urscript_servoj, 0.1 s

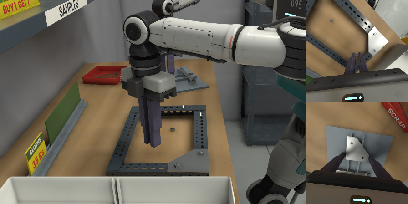R joints 107 73 -113 105 -87 82 27, 421 -393 28, 0 0 -100, 7 -100 0, 102. L joints 90 21 -85 64 -92 95 75, 578 148 75, 0 1 -100, -52 85 1, 12. Torso joints 330. Base. Camera 677 832 478, -14 -90 -41, -98 19 -7
servoj([1.8601, 1.2661, -1.9738, 1.8381, -1.5203, 1.4285, 0.4764]) # right
rq_move(53) # right
servoj([1.5783, 0.3748, -1.4795, 1.1257, -1.6078, 1.6636, 1.3019]) # left
rq_move(231) # left
set_torso([0.330])
set_base([0.000, 0.000, 0.0000])

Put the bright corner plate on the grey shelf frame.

servoj([1.8604, 1.2674, -1.9735, 1.8385, -1.5209, 1.4279, 0.4759]) # right
rq_move(132) # right
servoj([1.5782, 0.3739, -1.4796, 1.1242, -1.6078, 1.6634, 1.3013]) # left
rq_move(255) # left
